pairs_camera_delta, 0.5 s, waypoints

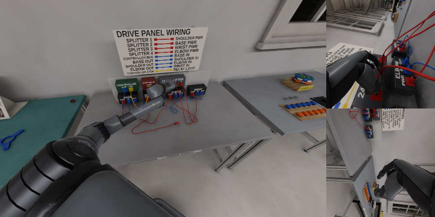R 577 136 312, 68 20 70, -33 -78 54, 17, tips 16 23 123, 26 69 125, 6 44 75, -13 40 67. L 55 -153 804, 6 -10 99, -86 50 10, 1, tips 17 -34 107, 25 -58 109, 6 -45 63, -14 -43 56. Base. Head 30 44. Camera 598, 0 -72 -70

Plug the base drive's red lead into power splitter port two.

R: position x=+0 y=+0 z=+0 grip=+1 thumb thumb_x=+0 thumb_y=+0 thumb_z=+0 index index_x=+0 index_y=+0 index_z=+0 middle middle_x=+0 middle_y=+0 middle_z=+0 ring ring_x=+0 ring_y=+0 ring_z=+0 | L: position x=-2 y=-9 z=+7 rotation rx=-0.1 ry=+0.1 rz=+0.1 grip=-1 thumb thumb_x=+2 thumb_y=-6 thumb_z=-2 index index_x=-1 index_y=+8 index_z=-5 middle middle_x=+0 middle_y=+0 middle_z=+0 ring ring_x=+0 ring_y=+0 ring_z=+0 | base forward=+0 left=+0 turn_left=+0.0 | head pan=-0.1 tilt=+0.0
